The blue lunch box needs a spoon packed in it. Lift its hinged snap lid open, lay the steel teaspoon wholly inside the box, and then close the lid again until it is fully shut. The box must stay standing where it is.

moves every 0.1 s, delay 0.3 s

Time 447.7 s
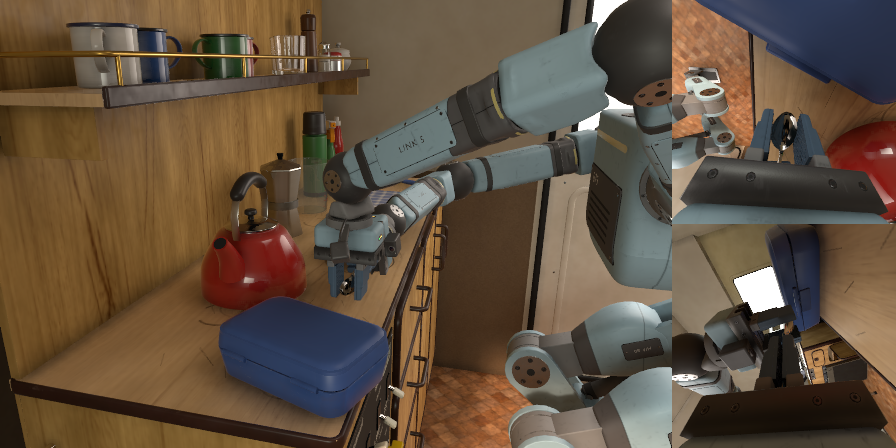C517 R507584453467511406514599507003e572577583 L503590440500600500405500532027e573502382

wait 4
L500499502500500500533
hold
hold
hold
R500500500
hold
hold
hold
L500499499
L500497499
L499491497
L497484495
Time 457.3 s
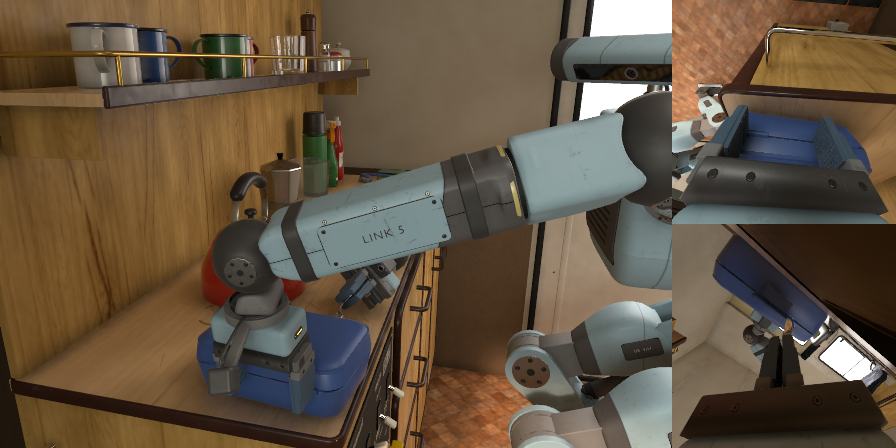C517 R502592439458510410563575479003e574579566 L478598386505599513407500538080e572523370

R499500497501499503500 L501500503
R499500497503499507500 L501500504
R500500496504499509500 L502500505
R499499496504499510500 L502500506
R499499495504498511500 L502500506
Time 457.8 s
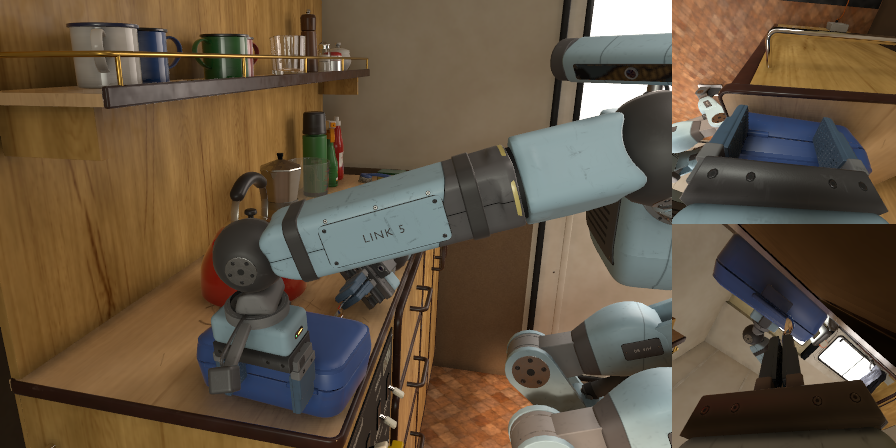C517 R502592439458510410560577481003e574580566 L478598386505599513407500537080e572523370

R499500494504498512500 L502500507
R499500493503499511500 L503500507
R499499493502499508500
R499499493501499505500 L503500507
hold
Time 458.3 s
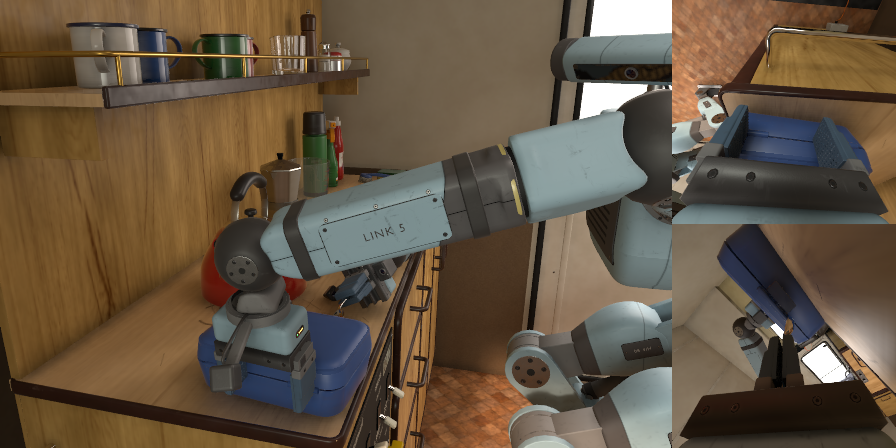C517 R502592439459509409544589489003e575583565 L479598386504599512407500537080e572523370

L502500507
hold
hold
R500499492501501503500
R501499491502500506500 L503500508
R501499490503500509500 L503500509
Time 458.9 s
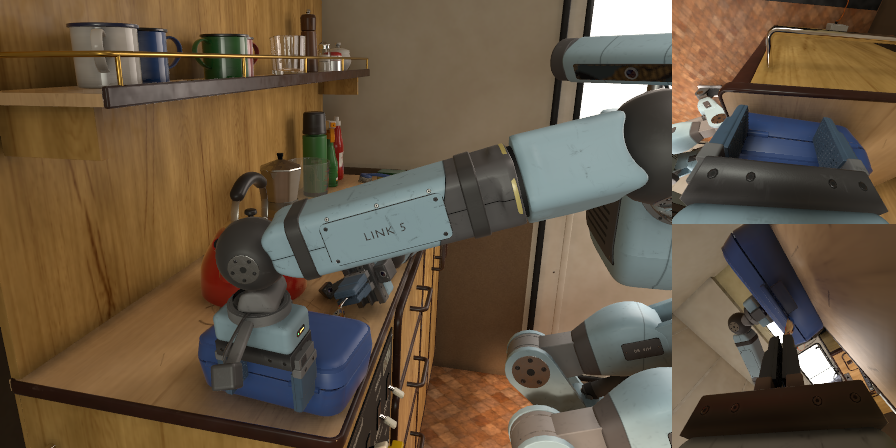C517 R502592440460509409539591492003e576585565 L479598387504599512407500537080e572523370

R501499490503500510500 L503500510
R501498489503500510500 L503500510
R501498488503500510500 L504500511
R501498488503499510500 L504500511
R501498487502499508500 L504500512
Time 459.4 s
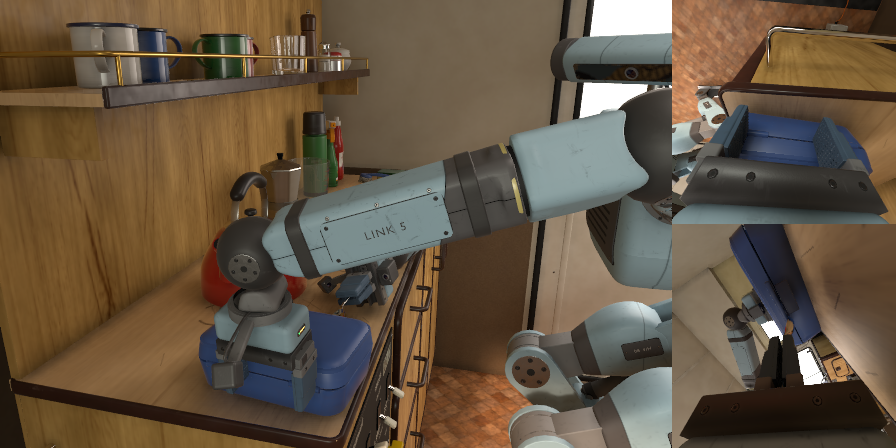C517 R503592439458508410526597497003e576584566 L479598387504599511407500538080e572523370

hold
hold
R500498487499500501500
hold
hold
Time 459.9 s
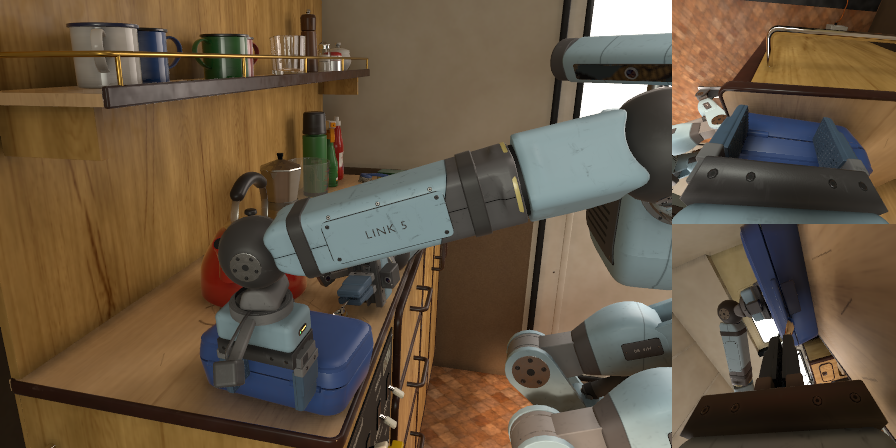C517 R503592439458508410516599501003e576585566 L479598387504599511407500538080e572522370

Re504503485
hold
Re503502485
R500499487500499504500
R500498487502498507500
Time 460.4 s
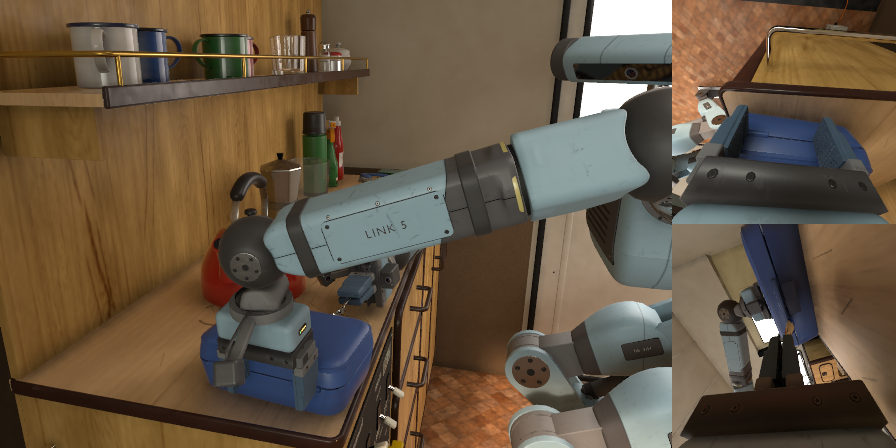C517 R503592439458508410515599502003e575583566 L479598387504599511407500538080e572522370

R500498486503498510500 L504500512
R500498486503498511500
R500498486503498511500e506509482 L504500513
R500498485503498511500e504501483
R500497485502498508500e504501483
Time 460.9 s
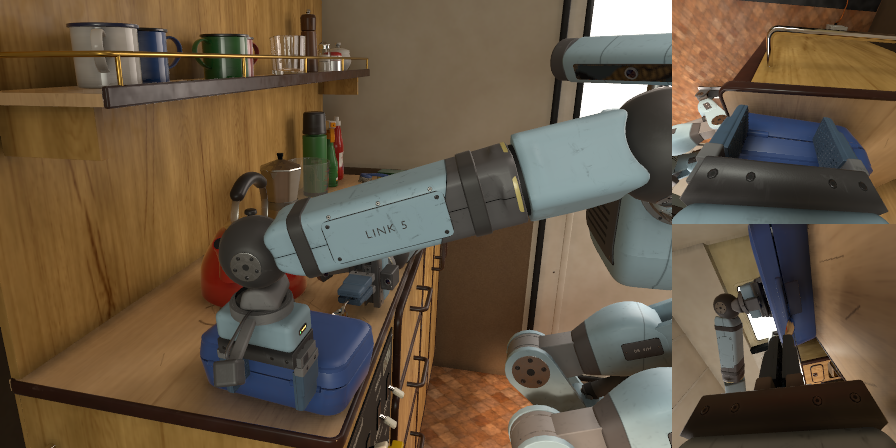C517 R503592439459507409503600507003e576585566 L479598387504599510407500538080e572522370

R500497485e504503482
Re505505482
hold
hold
R500497485499499503500
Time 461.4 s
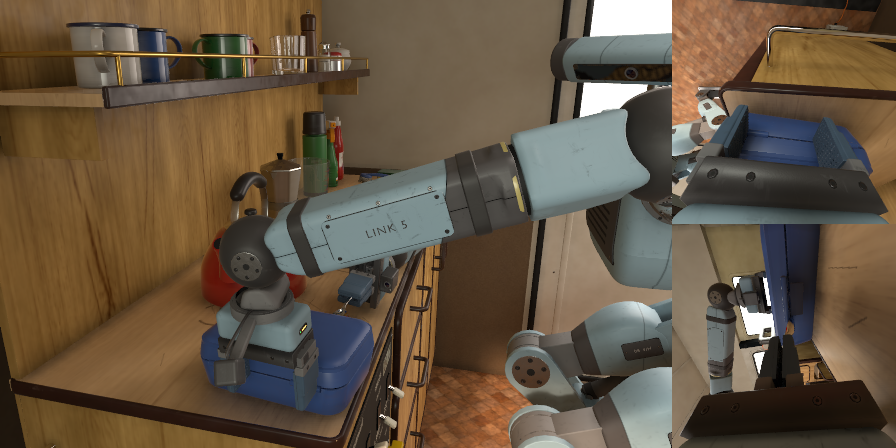C517 R503592439460508409494599511003e575583566 L479598387504599510407500538080e572522370

R500497485500499505500e505506482 L504500513
R501496485500499507500e505506483
R501496485501498507500e506509482
R501495485501498507500 L504500513e499497502
R501495485500498507500
R501495485499499506500
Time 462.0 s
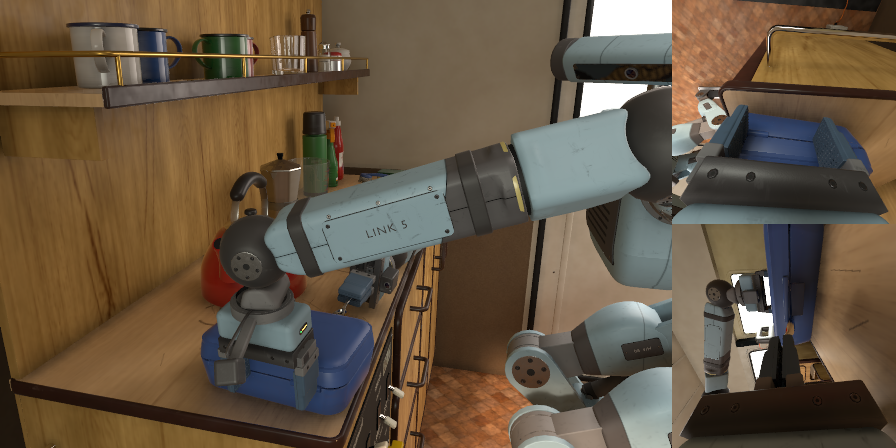C517 R503592439461508408487598514003e575582566 L479598387504599510408500538080e572522370

L504500513
hold
hold
R501496485498499503500
R501495484499499504500
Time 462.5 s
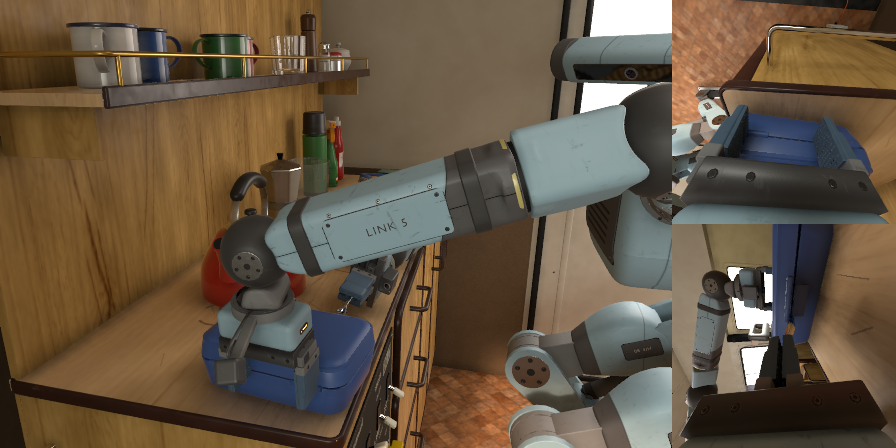C517 R503591440461509408481597518003e575583566 L480598388504599510408500538080e572521370

R501495484499499505500
R501495484499500506500 L503500512
R501495484500500506500
R501495484500499506500
R501495484499499506500
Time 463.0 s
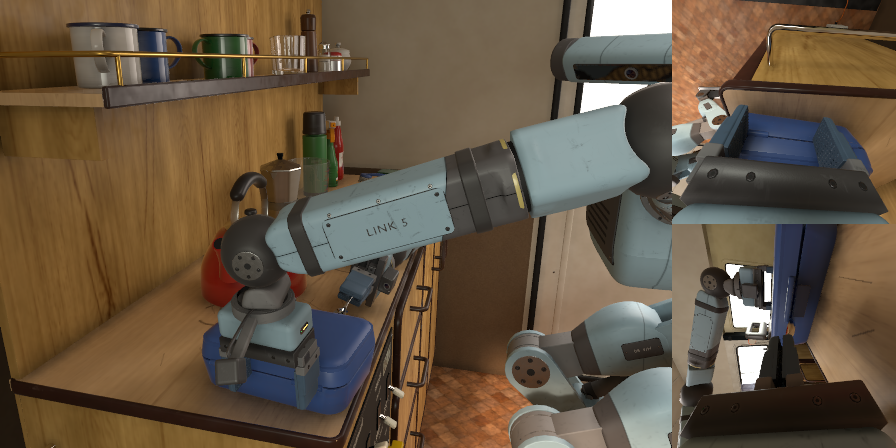C517 R503591439461510408476595520003e575582566 L480598388504599510408500538080e572521370

R502495484499499505500
hold
hold
hold
R501496484498499503500
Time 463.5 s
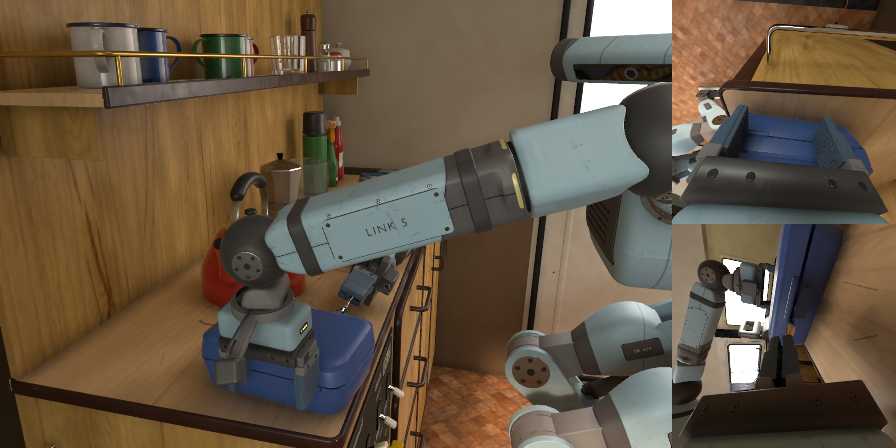C517 R503591439461511409470592524003e574580566 L479598388504599510408500538080e572521370

R502496484499499505500 L503500512
R502496484499499506500
R502496484499499506500
R502496484500499505500
R502496484500499505500 L503500511
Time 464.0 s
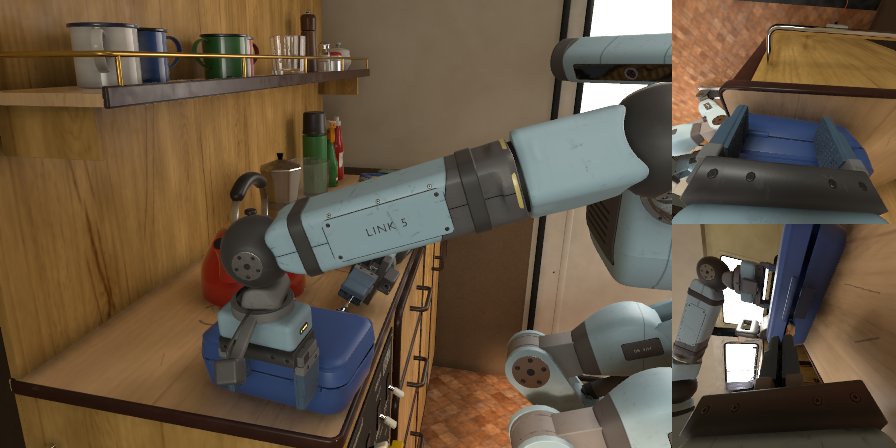C517 R504591439461511409466590526003e574580566 L479598388504599510408500539080e572521370

R502496485499498506500
R502497485499499505500
hold
R501497485498499502500
hold
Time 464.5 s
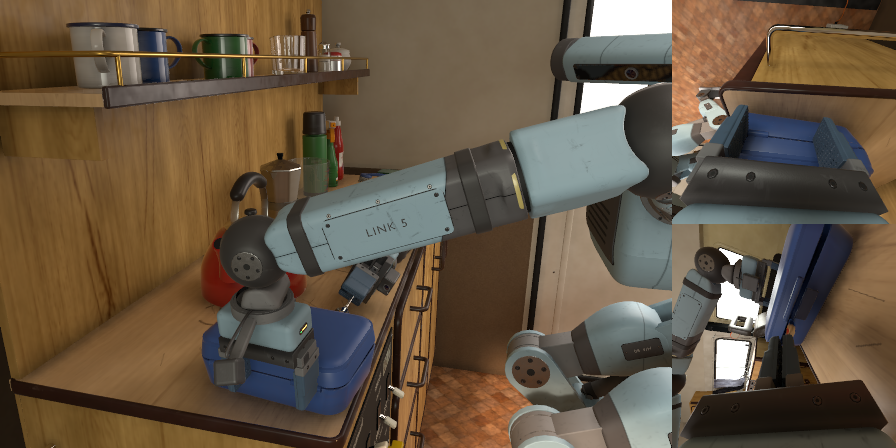C517 R504590439461512409459586529003e574579566 L479598387504599510408500539080e572522370

hold
hold
hold
R500500500501500502500 L500501499
R501499502502499504500 L499500498
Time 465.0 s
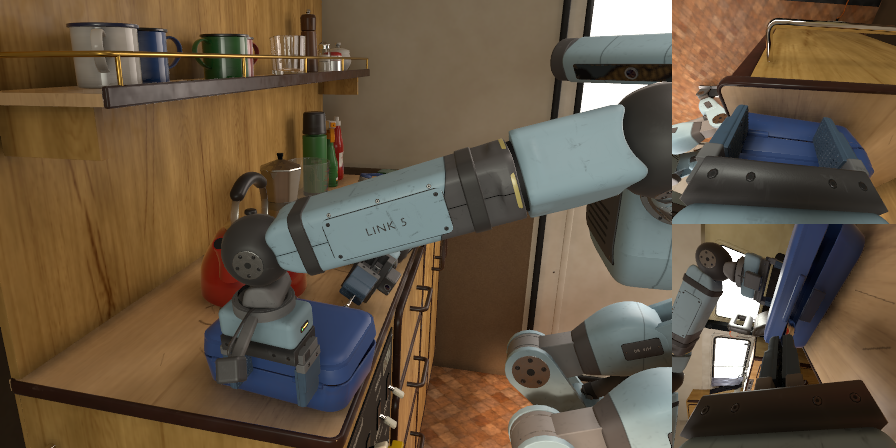C517 R504590435462511408457586528003e576582562 L480598390505599512408500539080e572521370

R500499502 L499500497
L498500495
R499500501e501504499 L498500495
R499500502e502505501 L498500495
Re501505500 L498500495
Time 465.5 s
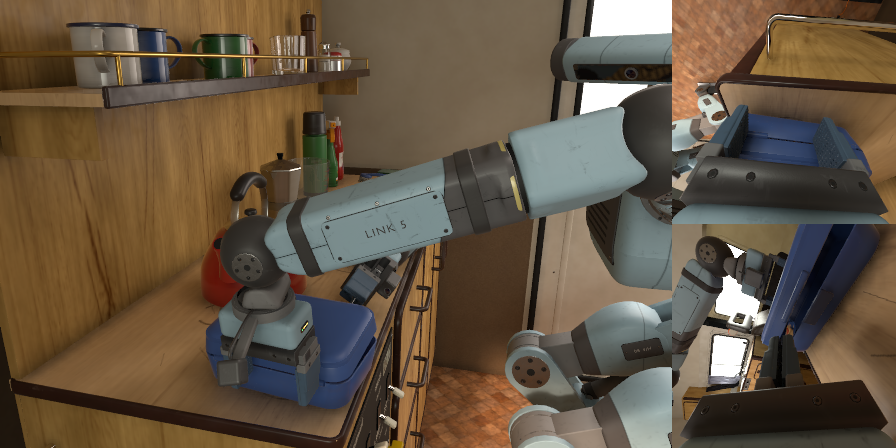C517 R504589435462511408454584529003e576583562 L480598389505599513407500538080e572522370

R499499501 L498500496
R499499501e502505499 L498500496
Re503506500 L498500495
R500501501 L498500496
R500500501e501504500 L499500497
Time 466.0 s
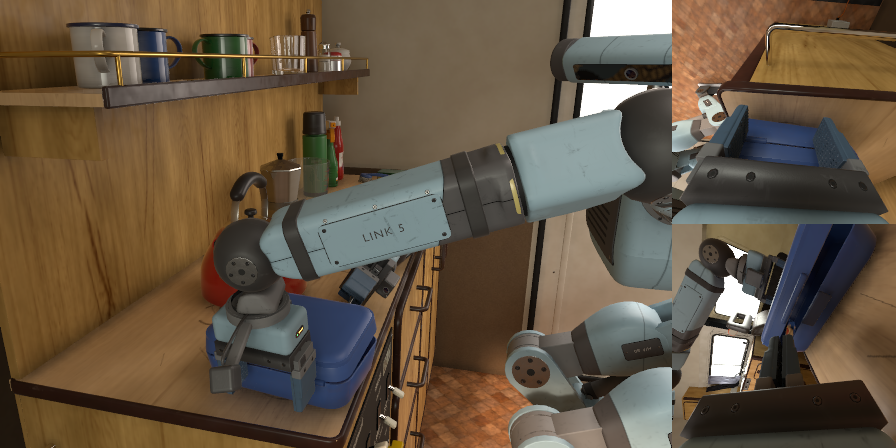C517 R504589436462511408454584529003e577585562 L478598386505599513407500538080e571523370

Re501503500
hold
hold
hold
L500495499500500501500
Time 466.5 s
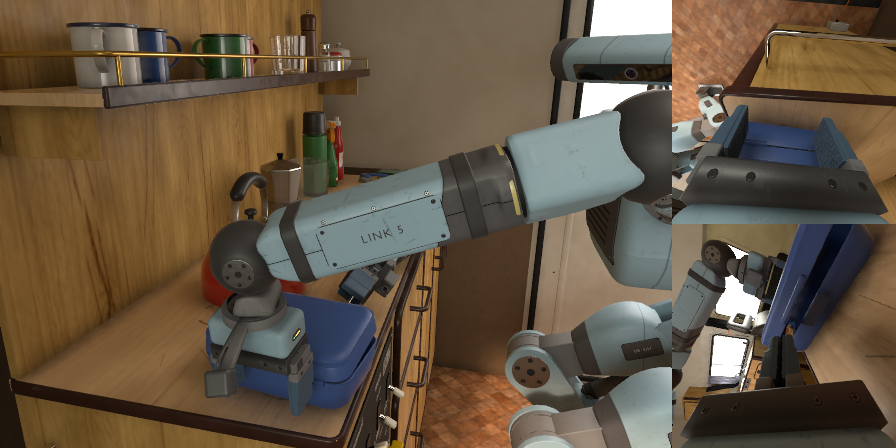C517 R503589436462511408454584529003e577587562 L478598385505599513407500538080e571523370

R500498501 L501489497501499502500
R499496501 L503480494502498503500
R499496502 L506473493502497506480
R499495502500500499500 L515473495503495510500
R499494502499501497500 L524477498504494514500
R499495501498501495500 L529484501505493515500e553537458
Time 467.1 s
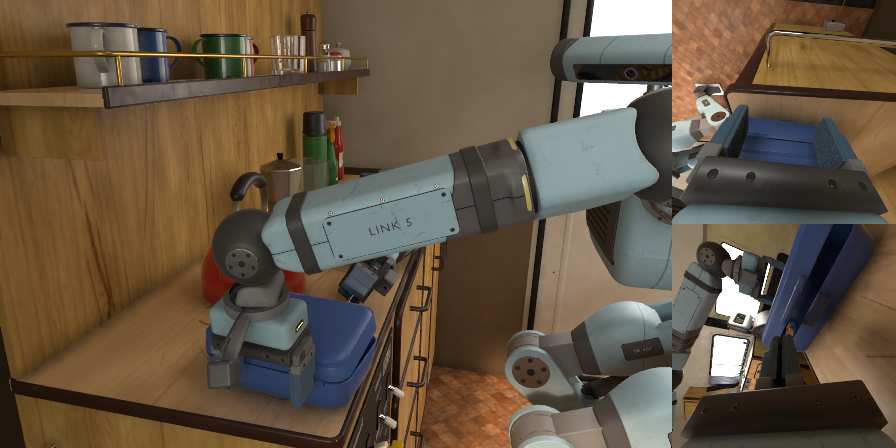C517 R503589437462511408454584529003e577586562 L479591383501599515407495536080e577522366

R499496501497501493500 L529490503505493514500e550561461
R498497501497502492500 L527493504505493514500
R499496500497502492500 L525494507505494514500
R499495501496502491500 L524494508505494514500e525590496
R499496501496502490500 L524496508505492515500e525579504
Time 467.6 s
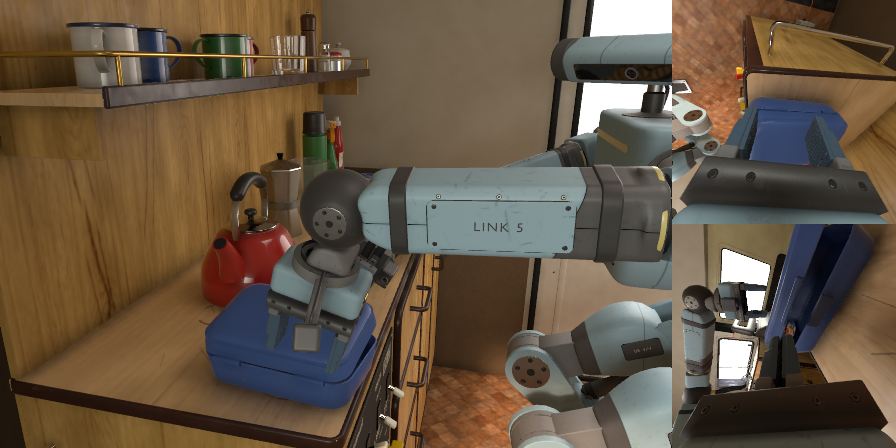C517 R503586437462511408463589526003e575581564 L492581383473594521408468523060e604547346

R499495501495503489500 L527498511506491517500
R500493500495503488500 L527499515507491519500
R499494501495503487500 L526501517507490520500
R499494501495503487500 L524501518507490521500
R499494501495503488500 L520502519507490521500
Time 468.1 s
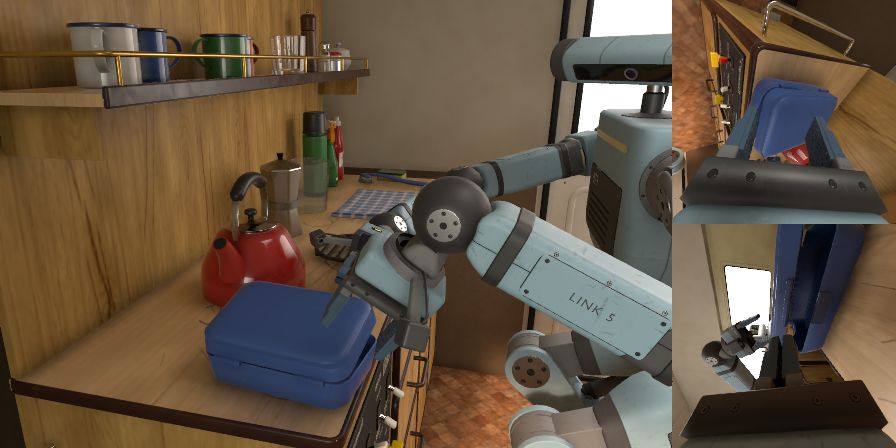C517 R502584438459512409482596521003e573574565 L507578389442578524421439505060e619592350

R499495501495502489500 L515503521507490521490
R499496501496502492500 L508504523507490521500
R499497501498501496500 L503504525507490521500
R500499500 L500504524507491520500
R500500500500500499500 L499504521506492518500
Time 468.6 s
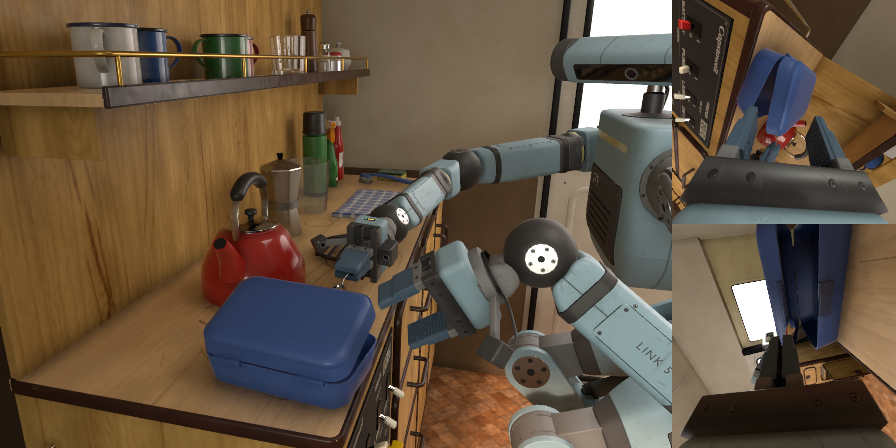C517 R502581438458513410506599512003e572565566 L517579400412545517453414483050e633621365

L499503515504494513500
L500501509503496508500
L500501504
L500501501500500501500
hold
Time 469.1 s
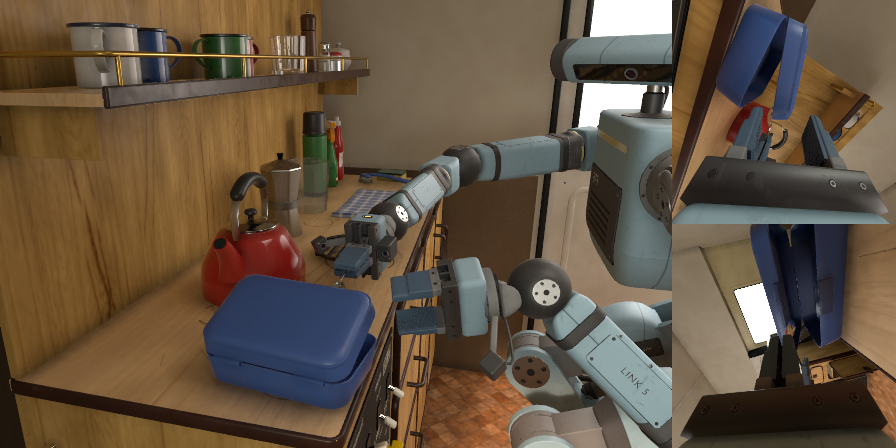C517 R501580438458514411509599511003e572564566 L517581411401513506485406468050e636640385

hold
L497500500500500500495
L493501500
L486502501
L481502501
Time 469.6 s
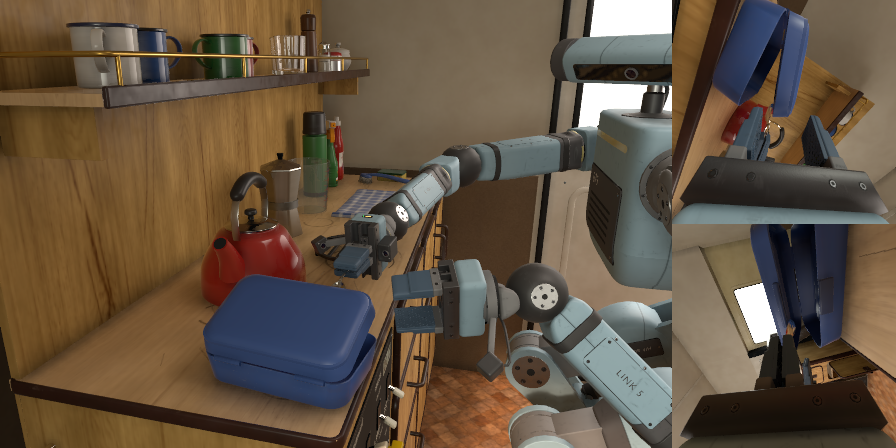C517 R501580438458514410509599511003e572564566 L517581412401511505488406468050e635641386

L479501500501500499500e479500504
L480499499503500498500e478500504
L484494496509500496500e478497501
L489488492515500494500
R501500501 L492484489519500492500
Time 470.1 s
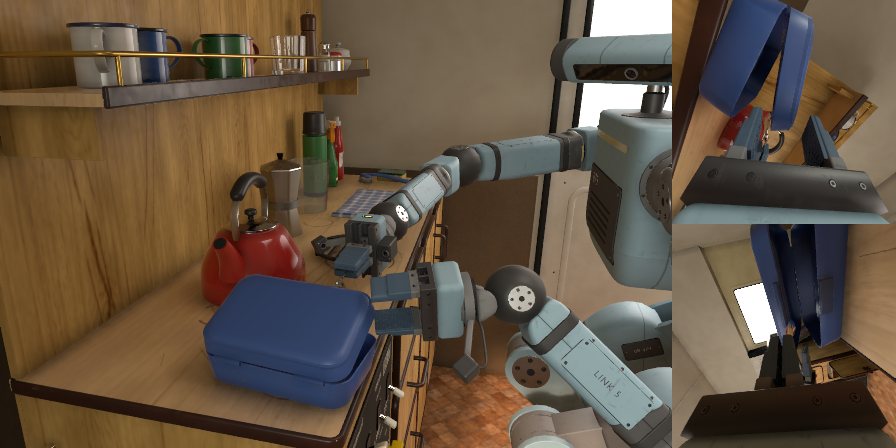C517 R501580438458514410509599511003e572564566 L508582412401512506487407466046e626641387

R502500503 L493483486521500491500
R504500508 L493483483523500491500
R508500515 L493484481524500490500
R510501520 L492486481523500490500e475493502
R511501521499499500500 L492489480522500491500
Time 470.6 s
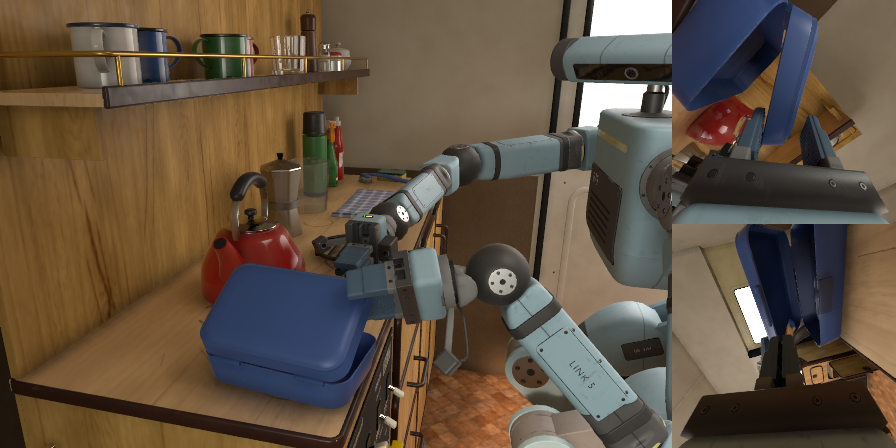C517 R502580439458514411508599511003e571563568 L502574406403522511475425438045e613637386

R509502518496497501500 L491492479522500491500
R506502514494495502500 L491494479522500490500
R502502512493494503500 L490496478523500490500
R501503511491493504500e523588495 L491498478523499491500
R500504511490492504500 L492500479521499492500
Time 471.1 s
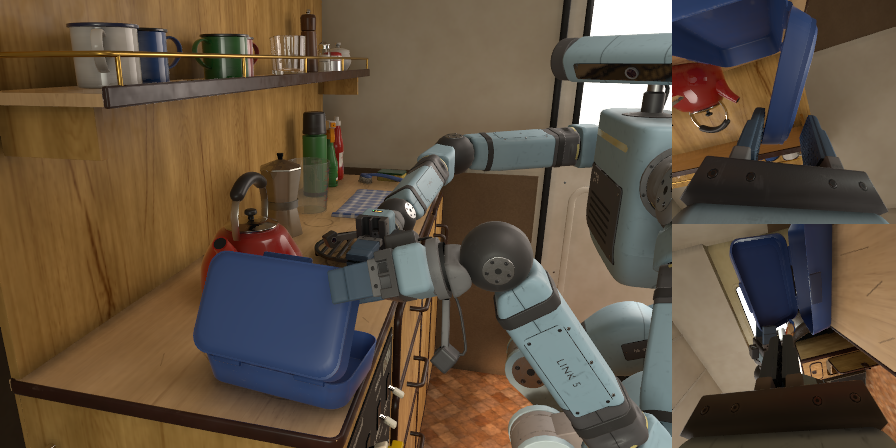C517 R507581449460510409507599508003e571570581 L498568395408532524465465413045e601632386

R500504510490492504500 L492502481519500492500
R500503507492495503500 L494502483516500493500e488496504
R500502504495497502500 L496502485513500494515
R500500502498498501500 L503500486510500496500
L511497486507500497500
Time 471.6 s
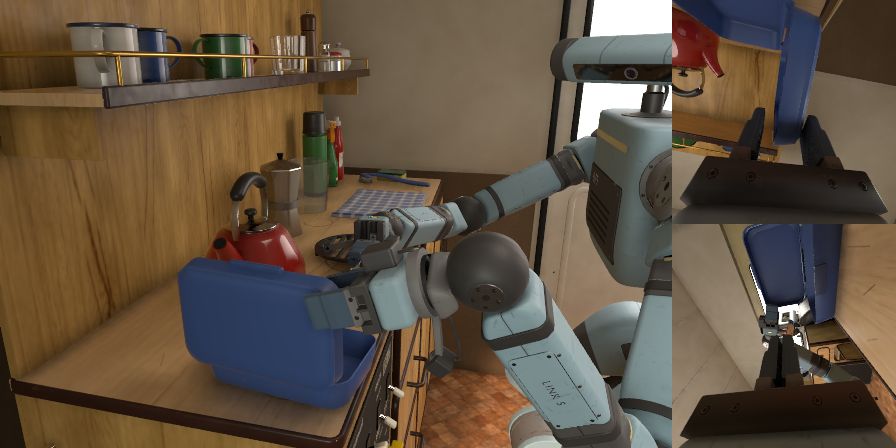C517 R507582455473493404501600492003e583605575 L494568383414534538463508408045e593629388

L518493487
L522491488
L519492490
L512495494
L505498498
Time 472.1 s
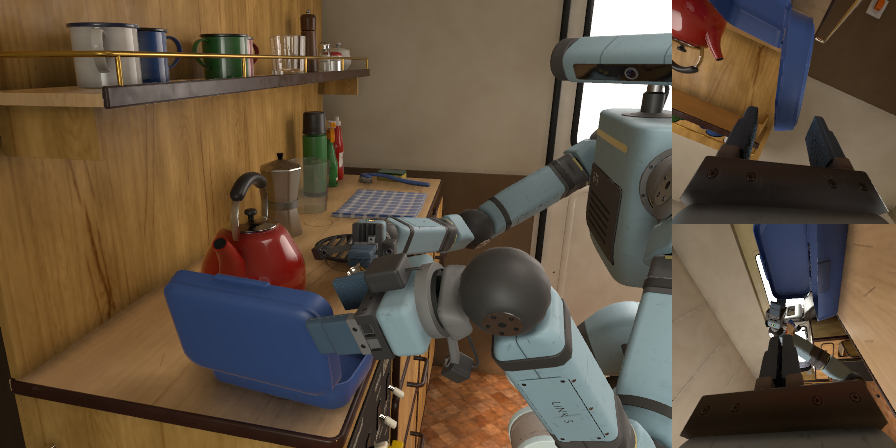C517 R507582456475490404500599489003e584606574 L499566376416533542463523410060e594628386

L501500499
hold
L500500500
hold
L502500504498502499500
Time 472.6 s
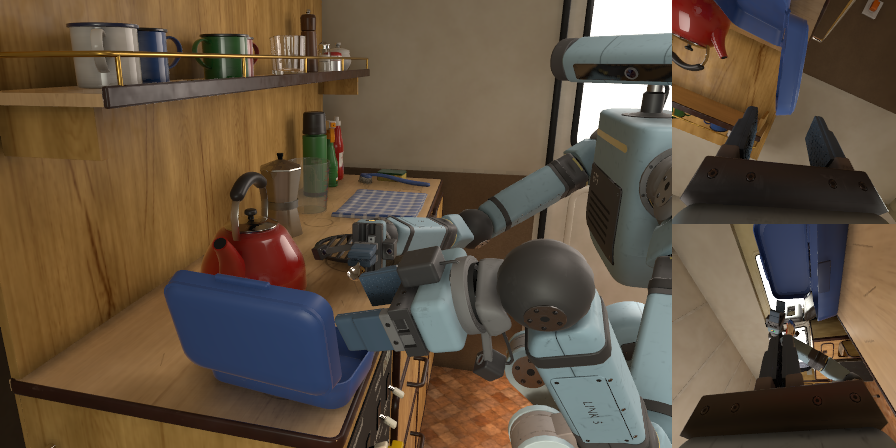C517 R507582456475490404500599489003e584606574 L503564373416533542463522410060e595628385

L504499509495505498500
L508498517490510497500
L512498524486515495500
L514498528484518494500
L515497529482519494500e505477474
L515497529482519494500e513468464
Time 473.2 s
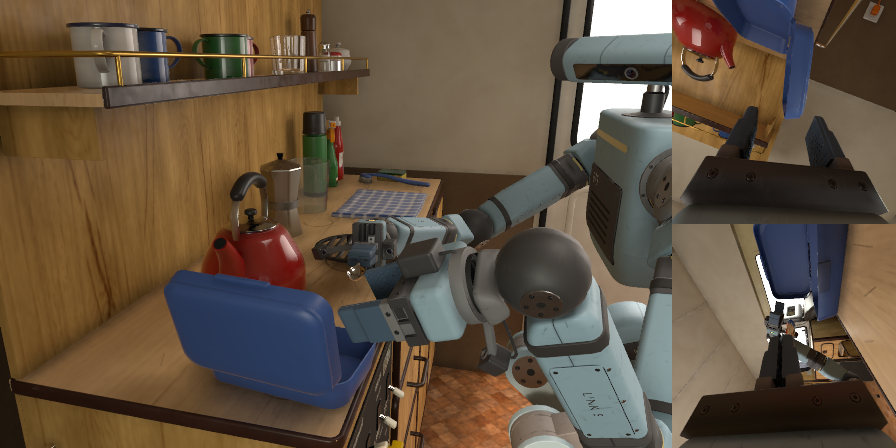C517 R507582456475490404500599489003e584606574 L506564379422541547454514412060e596625380

L515497529482519494500e518459458
L511499530482519494500e509457466
L506501531482519494500e502453471
L502504531482519493500e500443470
L499505531482519493500e495440475
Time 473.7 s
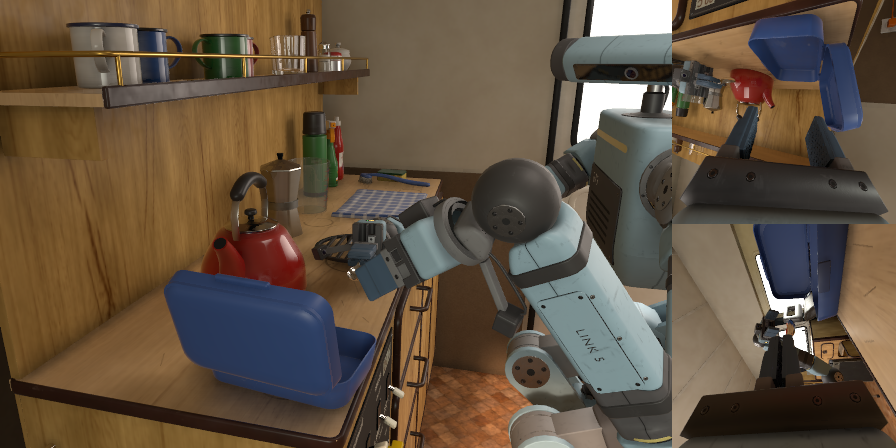C517 R508582456475490404500599489003e584606574 L514562395447567552426494433060e602606362

L498504527485516495500e489453487
L498503522488513496500e486464495
L498503519490512497500e488463496
L497503517490511497500e486474500
L498503518490511497500e475495511
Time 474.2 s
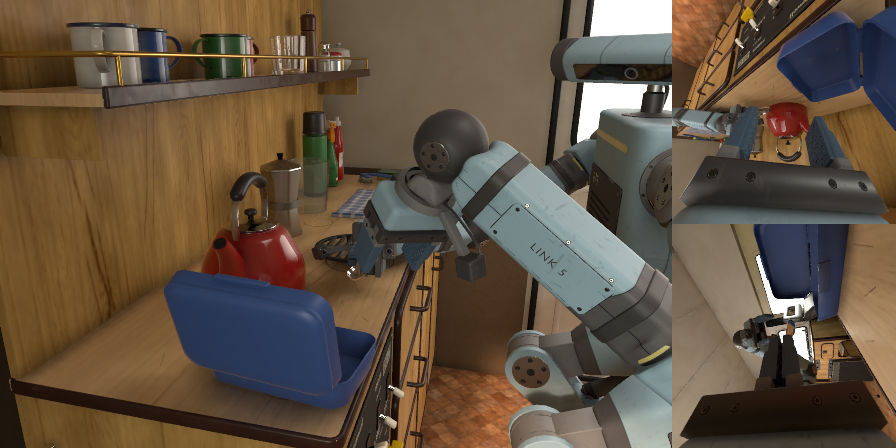C517 R507582456475490404500599489003e584606574 L514565411472587540408487464060e598579352

L497503519489511496500
L495505523488512496500e463512524
L492508530487514496500e461502526
L490511535485515495500e461492526
L487514537486515495500e463489527
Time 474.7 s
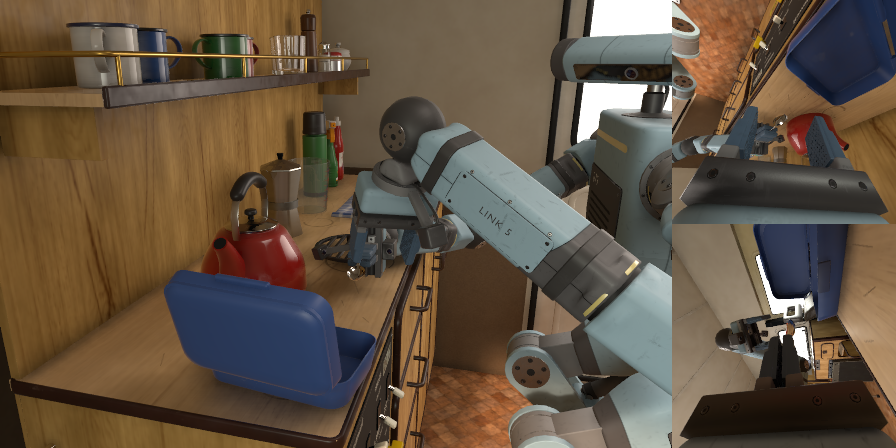C517 R507582456475490404500599489003e584606574 L513567422487596526401490488060e583576358

L487514533489513496500e470487523
L490511523492508498500e480488516
L495507513495504499500e489492509
L498503506e496495503
L499501502500501500500
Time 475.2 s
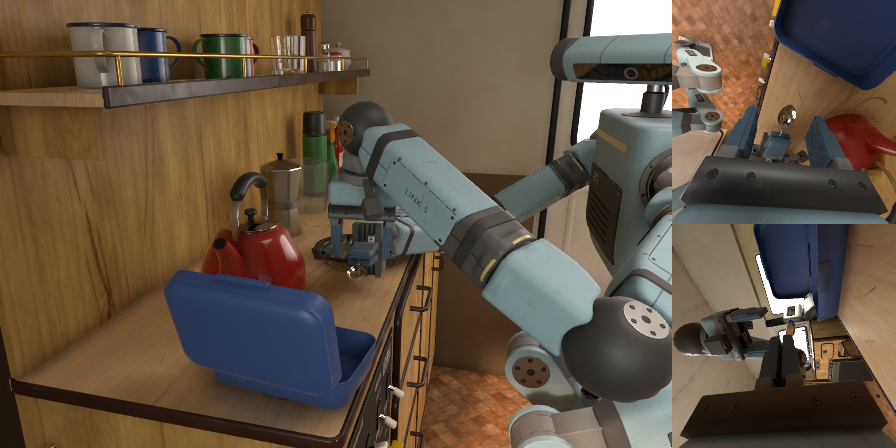C517 R507582456475490404500599489003e584606574 L506574440499600503401499515060e566571371

hold
hold
L501504500500499500486
L501509500e504497495
L501515501e506492492
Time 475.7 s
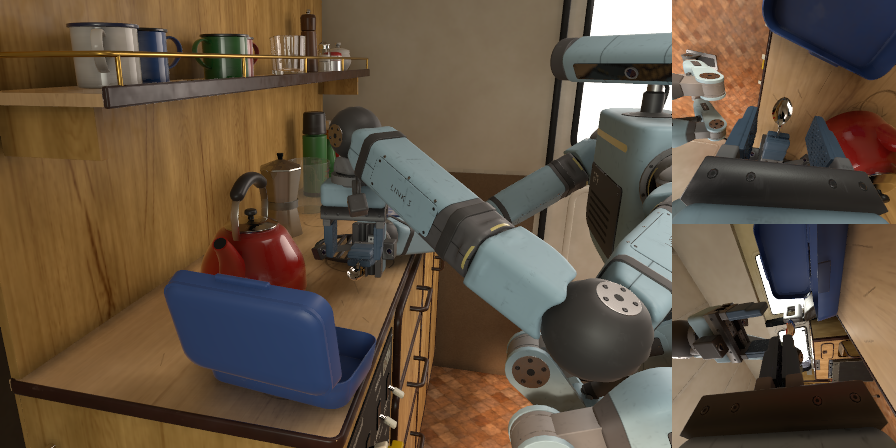C517 R507582456475490404500599489003e584606574 L505575442500600500402500518060e564569372

L501517501500499500500e505493494
L501516501e506495493
L501513501501499500460e504497496
L500509500501500500460e503499497
L500505500500500500472
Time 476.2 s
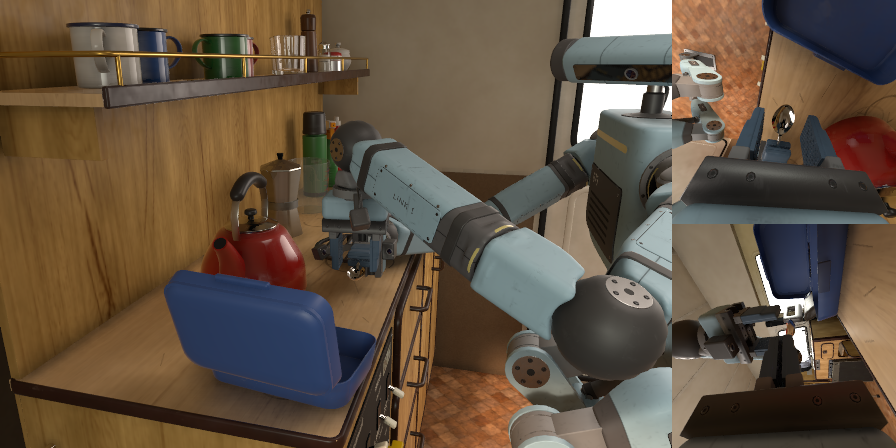C517 R507582456475490404500599489003e584606574 L506582442500600500401500517046e567567369

L500504500
hold
hold
hold
hold
